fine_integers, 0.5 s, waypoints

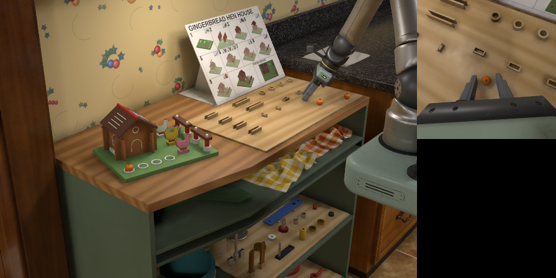R 506 -210 29, 46 27 -85, 50 -86 0, 38. Base. Camera -483 1436 748, 60 -68 -43, -75 -66 -1
50649,-21008,2877,-27904,-7546,-8039,3768,0,0,0

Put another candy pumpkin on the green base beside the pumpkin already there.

50664,-21012,3672,-27908,-7538,-8036,1368,1,15,0
